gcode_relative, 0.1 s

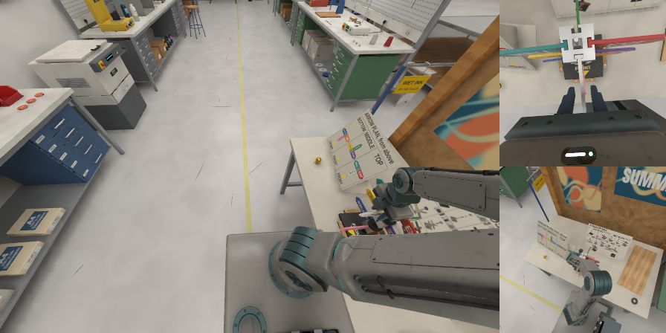R 203 -333 254, 0 -20 -98, -100 0 0, 30. Base. Camera -2 146 834, 60 -3 -80, -6 -100 0

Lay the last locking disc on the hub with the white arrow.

G91 G1 X-1.3 Y3.0 Z9.5
